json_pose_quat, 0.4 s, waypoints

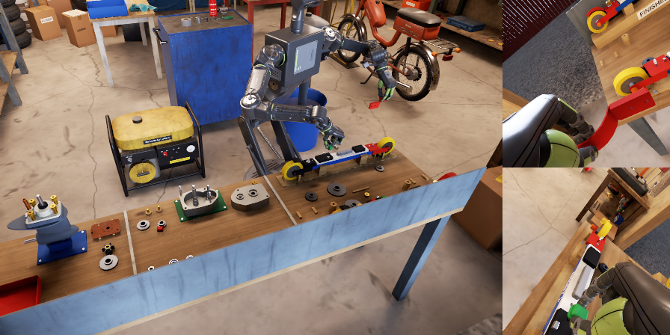R 490 -227 143, 0 1 -100, 34 94 0, 4, tips 20 33 124, 20 59 126, 6 45 63, -10 43 56, -22 42 51. L 456 227 217, 1 -1 -100, -99 15 -1, 0, tips 15 -40 124, 24 -52 125, 7 -53 125, -10 -43 56, -22 -42 51. Base. Camera 1212 -1383 1089, -57 52 -64, 67 75 1
{"right": {"position": [0.490, -0.227, 0.143], "rotation": [0.002, -0.172, -0.985, -0.002], "gripper": 0.004, "thumb": [0.020, 0.033, 0.124], "index": [0.020, 0.059, 0.126], "middle": [0.006, 0.045, 0.063], "ring": [-0.010, 0.043, 0.056], "little": [-0.022, 0.042, 0.051]}, "left": {"position": [0.456, 0.227, 0.217], "rotation": [0.001, -0.652, 0.758, -0.006], "gripper": 0.000, "thumb": [0.015, -0.040, 0.124], "index": [0.024, -0.052, 0.125], "middle": [0.007, -0.053, 0.125], "ring": [-0.010, -0.043, 0.056], "little": [-0.022, -0.042, 0.051]}, "base": [0.000, 0.000, 0.000]}

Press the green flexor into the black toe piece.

{"right": {"position": [0.492, -0.227, 0.123], "rotation": [0.000, -0.173, -0.985, -0.002], "gripper": 0.000, "thumb": [0.021, 0.054, 0.116], "index": [0.020, 0.039, 0.117], "middle": [0.006, 0.044, 0.063], "little": [-0.021, 0.042, 0.051]}, "left": {"position": [0.442, 0.231, 0.223], "rotation": [-0.002, -0.705, 0.709, -0.003], "thumb": [0.018, -0.055, 0.119], "index": [0.022, -0.044, 0.122], "middle": [0.005, -0.045, 0.121], "little": [-0.021, -0.041, 0.051]}}
